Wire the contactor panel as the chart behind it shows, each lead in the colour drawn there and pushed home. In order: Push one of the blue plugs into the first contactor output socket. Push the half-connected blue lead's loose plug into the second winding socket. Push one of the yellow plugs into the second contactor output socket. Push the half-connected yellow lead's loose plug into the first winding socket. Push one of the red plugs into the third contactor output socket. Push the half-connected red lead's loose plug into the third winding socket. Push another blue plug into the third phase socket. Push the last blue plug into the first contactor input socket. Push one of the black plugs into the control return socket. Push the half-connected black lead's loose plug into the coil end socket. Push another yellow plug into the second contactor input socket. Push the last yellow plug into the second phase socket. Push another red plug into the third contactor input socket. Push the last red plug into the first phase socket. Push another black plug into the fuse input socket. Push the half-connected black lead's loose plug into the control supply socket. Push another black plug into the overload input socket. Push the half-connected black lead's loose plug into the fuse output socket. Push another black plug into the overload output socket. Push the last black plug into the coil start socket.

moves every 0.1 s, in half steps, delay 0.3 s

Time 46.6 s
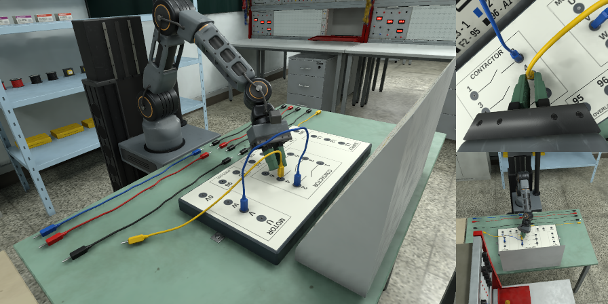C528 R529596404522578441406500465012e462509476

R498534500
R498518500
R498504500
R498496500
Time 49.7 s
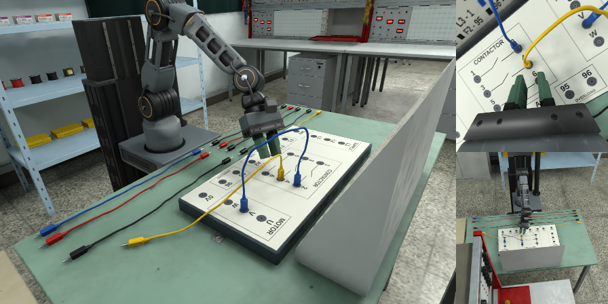C528 R524588408523585452410500456022e455505480

R458464480522472514500
R455468476520472516500
R451474471520474518500
R449476469518474520500
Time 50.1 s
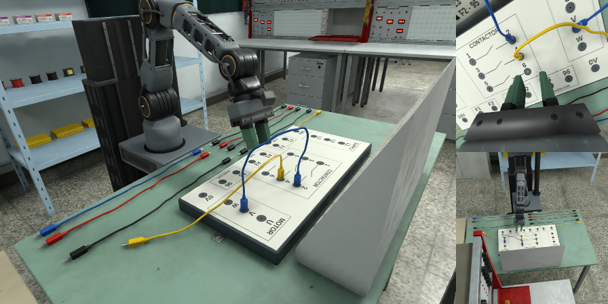C528 R517580406522592468418500443028e451504480

R446482465516474522500
R444488463516474522500
R444492461516474522500
R444498459514474523500
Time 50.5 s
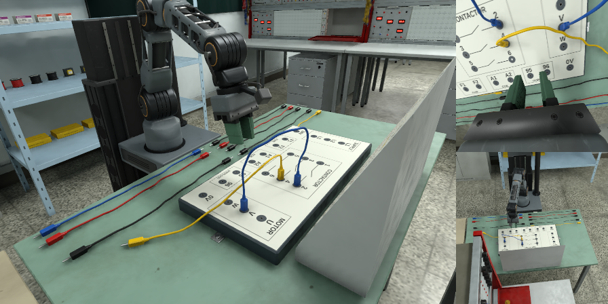C528 R506573400513598488433500425028e451506474

R443504457512474523500
R443510457510474523500
R444516459511474525500
R446522459509474525500
